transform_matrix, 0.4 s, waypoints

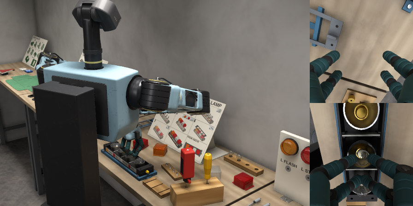R 301 15 929, 0 0 -100, 91 -41 0, 15, tips 18 -14 130, 19 17 130, -19 4 126, -19 -5 126. L 511 324 965, 0 0 -100, -100 4 0, 66, tips 19 41 130, 19 -42 131, -19 -41 131, -19 41 131. Base. Camera -893 -786 1666, 82 47 -33, 49 -87 -1
right matrix: 0.412 0.911 0.001 0.301 0.911 -0.412 -0.005 0.015 -0.004 0.003 -1.000 0.929; gripper: 0.015; thumb: 0.018 -0.014 0.130; index: 0.019 0.017 0.130; middle: -0.019 0.004 0.126; ring: -0.019 -0.005 0.126
left matrix: -0.041 -0.999 -0.001 0.511 -0.999 0.041 0.000 0.324 0.000 0.001 -1.000 0.965; gripper: 0.066; thumb: 0.019 0.041 0.130; index: 0.019 -0.042 0.131; middle: -0.019 -0.041 0.131; ring: -0.019 0.041 0.131
base: 0.000 0.000 0.000

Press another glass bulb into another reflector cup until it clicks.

right matrix: 0.411 0.912 0.001 0.301 0.912 -0.411 0.003 0.015 0.004 0.000 -1.000 0.930; gripper: 0.028; thumb: 0.018 -0.022 0.130; index: 0.019 0.025 0.131; middle: -0.019 0.014 0.128; ring: -0.019 -0.014 0.128
left matrix: -0.047 -0.999 0.003 0.511 -0.999 0.047 0.000 0.324 0.000 -0.003 -1.000 0.965; index: 0.019 -0.043 0.130; middle: -0.019 -0.042 0.131; ring: -0.019 0.042 0.131
base: 0.001 0.000 0.000
